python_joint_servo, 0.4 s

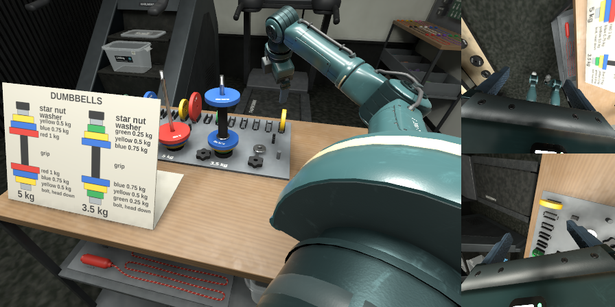R joints 47 80 -26 78 54 -92 -66, 434 -682 199, 22 -44 -87, -75 49 -44, 110. L joints 126 23 -115 63 123 -97 34, 547 180 317, 0 0 -100, 0 -100 0, 110. Torso joints 320. Base. Head -49 39. Camera 86 -64 479, 51 -59 -63, -75 -66 0
right.servo_j([0.828, 1.392, -0.460, 1.359, 0.947, -1.597, -1.148])
right.gripper.move(0.110)
left.servo_j([2.194, 0.400, -2.016, 1.093, 2.151, -1.690, 0.598])
left.gripper.move(0.110)
torso.move(0.320)
base.move(0.000, 0.000, 0.000)
head.move(-0.852, 0.679)

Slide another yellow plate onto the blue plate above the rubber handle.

right.servo_j([0.704, 1.395, -0.404, 1.076, 1.178, -1.495, -1.009])
